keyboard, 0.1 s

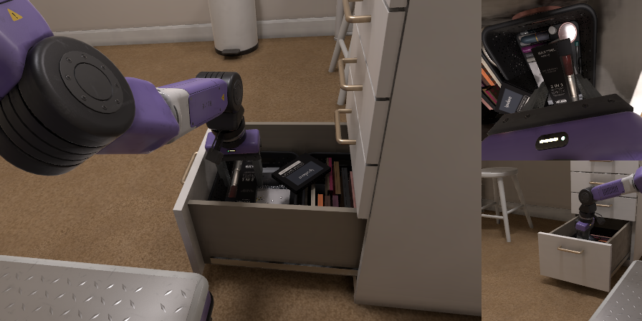R -52 549 619, 8 98 17, -99 5 13, 66. Camera 731, -7 62 78, 99 11 0

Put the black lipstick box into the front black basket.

> f10 s1 x4
